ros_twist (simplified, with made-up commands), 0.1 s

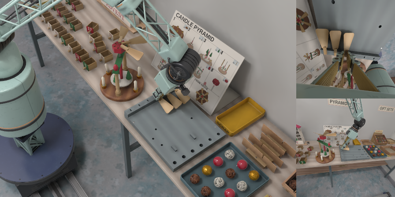R 287 -691 50, 16 42 -89, -94 35 0, 10. Base. Camera -647 -1267 1281, 54 37 -75, 56 -83 -1

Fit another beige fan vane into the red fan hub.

twist: {linear: {x: 0.000, y: 0.000, z: 0.090}, angular: {x: 0.00, y: 0.00, z: 0.00}}
gripper: {position: 0.000}
cmd_vel: {linear: {x: 0.000, y: 0.000}, angular: {z: 0.00}}
